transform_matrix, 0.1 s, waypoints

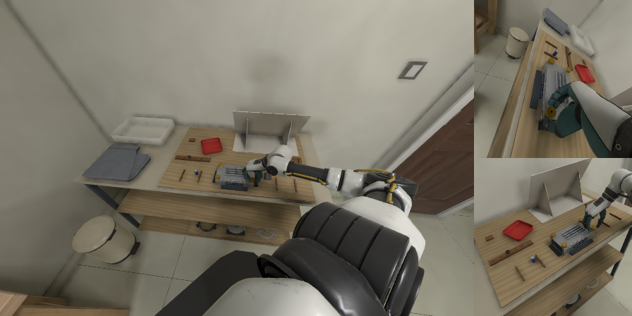R 375 -415 82, -1 0 -100, 91 41 -1, 31, tips 15 24 124, 23 70 125, 7 70 125, -10 41 64, -22 39 58. Base. Head -39 45. Camera 56 -57 719, 54 -44 -72, -63 -78 0
matrix: -0.408 0.913 -0.008 0.375 0.913 0.408 -0.003 -0.415 0.001 -0.009 -1.000 0.082; gripper: 0.031; thumb: 0.015 0.024 0.124; index: 0.023 0.070 0.125; middle: 0.007 0.070 0.125; ring: -0.010 0.041 0.064; little: -0.022 0.039 0.058
base: 0.000 0.000 0.000
head: -0.681 0.792

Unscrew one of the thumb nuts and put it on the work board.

matrix: -0.101 0.995 -0.005 0.375 0.995 0.101 0.005 -0.414 0.005 -0.005 -1.000 0.082; gripper: 0.030; middle: 0.007 0.069 0.125; ring: -0.010 0.041 0.066; little: -0.021 0.039 0.059
base: 0.000 0.000 -0.001
head: -0.675 0.791
